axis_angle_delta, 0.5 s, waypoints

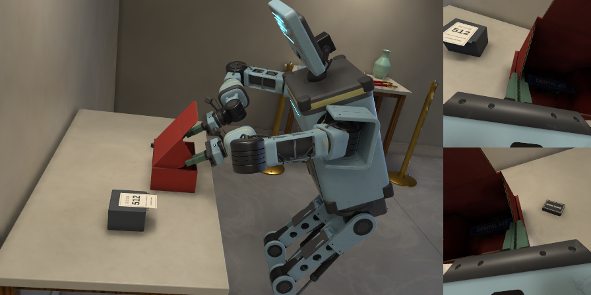R 531 -117 932, 82 4 -58, 5 -100 -1, 2. L 521 105 921, 87 5 -49, 7 -100 2, 2. Base. Camera 558 1504 1627, -9 -91 -41, -99 3 15

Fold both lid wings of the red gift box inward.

right position: 0.0 0.0 -0.2; rotation: -0.82 -0.26 0.51 0.6; gripper: 4.2
left position: -0.2 0.1 -0.4; rotation: -0.22 -0.57 -0.79 0.4; gripper: 0.0
base: 0.0 0.0 0.0
